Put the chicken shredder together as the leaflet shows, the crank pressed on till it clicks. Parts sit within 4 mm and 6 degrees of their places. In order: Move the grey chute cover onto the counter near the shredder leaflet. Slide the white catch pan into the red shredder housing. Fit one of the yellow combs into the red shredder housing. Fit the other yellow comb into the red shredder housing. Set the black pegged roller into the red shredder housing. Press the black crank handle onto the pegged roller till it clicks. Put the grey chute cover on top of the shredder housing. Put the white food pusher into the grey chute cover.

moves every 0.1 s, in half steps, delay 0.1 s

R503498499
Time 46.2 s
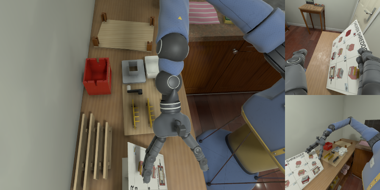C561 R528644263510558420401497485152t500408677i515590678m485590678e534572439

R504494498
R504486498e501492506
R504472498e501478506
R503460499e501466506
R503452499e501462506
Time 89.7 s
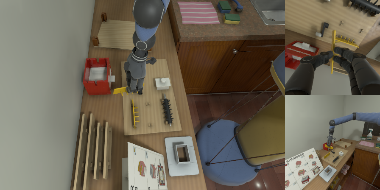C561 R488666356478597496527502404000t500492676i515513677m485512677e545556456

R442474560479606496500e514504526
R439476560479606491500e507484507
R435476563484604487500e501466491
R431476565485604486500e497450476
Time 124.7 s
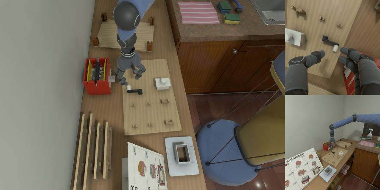C561 R487686376502600499404502471044t500466676i515533678m485533678e545563459

R493536500501518503500
R503518499
R501508498
R501500498499500502500
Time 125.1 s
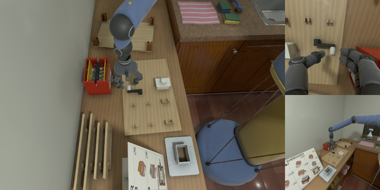C561 R484696376502600499401502490044t500466676i515532678m485533678e543569456

hold
hold
R503506499502500501500t500502500i500498500m500498500
R504514498502502501500t500505500i500495500m500495500
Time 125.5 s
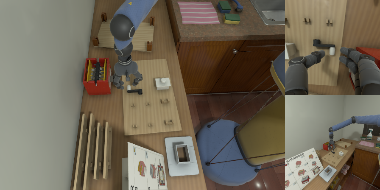C561 R484696375502600499401501490044t500466676i515532678m485533678e544570457

R502522497
R502524497t500504500i500495500m500495500
R503526499502500501500t500504500i500495500m500495500
R503524499t500504500i500495500m500495500
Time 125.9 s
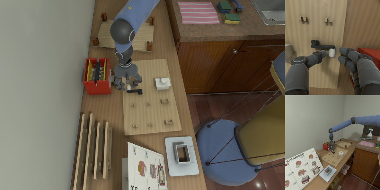C561 R484701375501600499400501491034t500471676i515528678m485528678e543572456

R504520498t500504500i500495500m500495500e496510492
R502514497t500504500i500495500m500495500
R502506497t500504500i500495500m500495500
R503502499t500504500i500495500m500495500
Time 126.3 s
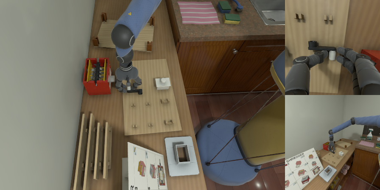C561 R484706375501600500400501491024t500476676i515522678m485522678e542574454

Rt500504500i500495500m500495500
R501498498t500504499i500497499m500497499
Rt500515493i500489495m500489495
Rt500526487i500481491m500481491
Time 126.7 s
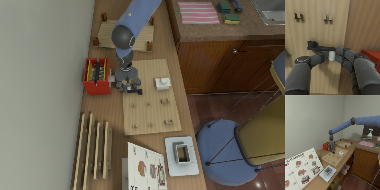C561 R484706375501600500400501491017t500478677i515518678m485518678e542575454

Rt500529485i500478490m500478490
Rt500528487
Rt500527487m500478491
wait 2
R504476498
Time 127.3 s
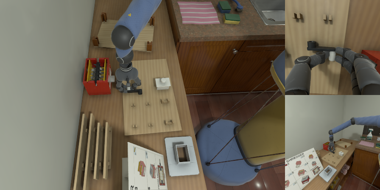C561 R484706375501600500400501491014t500481675i515517677m485518677e542575454

R503452499
R506418502499500509500
R511396509498500521500e532448552
R511382534499502535500e555442584
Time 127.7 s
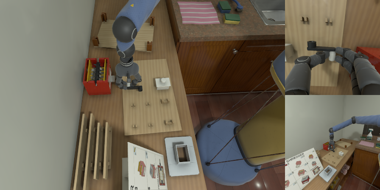C561 R485695376497600500400496491014t500481675i515517677m485518677e544571457

R509384556497502544500e577450608
R496410586499502549500e595478625
R481442609500502550500e602504622
R458470618503504550500e599522611
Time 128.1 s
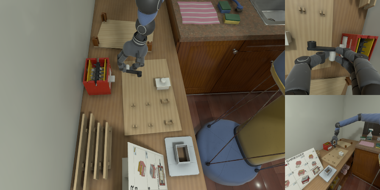C561 R484674390465594499407465492014t500481675i515517677m485518677e559560478

R441486615504504545500e592536594
R426496605504504538500e571542571
R412502598504504531500e555540551
R400504587499504523500e534534532
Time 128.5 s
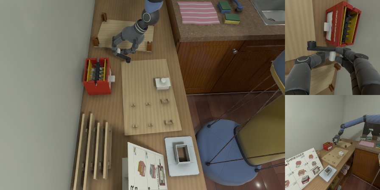C561 R470671413439579502421440493014t500481675i515517677m485518677e577565497

R392508580496500517500e521528519
R385508566493496514500e506524506
R385512551490494515500e491526496
R398514521492494516500e478526483
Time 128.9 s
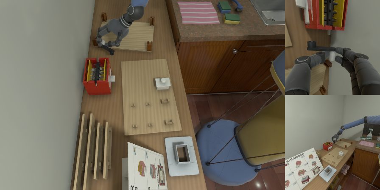C561 R447673429431573500428431496014t500481675i515517677m485518677e581570501

R421518493494496513500
R455512473496498509500
R485506471
R503504478
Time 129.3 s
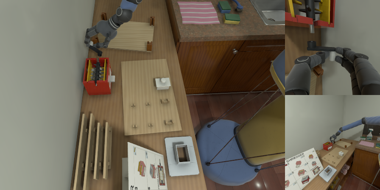C561 R432676428426568496432426497014t500481675i515517677m485518677e576574497

R504500486
R502500494
hold
hold
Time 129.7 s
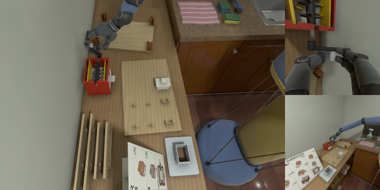C561 R432677426426567495433426497014t500481675i515517677m485518677e575575496

hold
hold
R500494493502500501500
R499494487
R499496483503498499500
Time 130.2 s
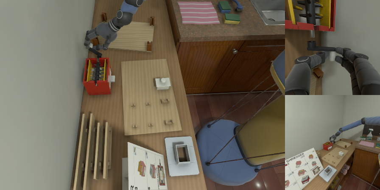C561 R432677425426567496433426497014t500481675i515517677m485518677e574575495

R500496486
R501494491502500501500
hold
R504496498
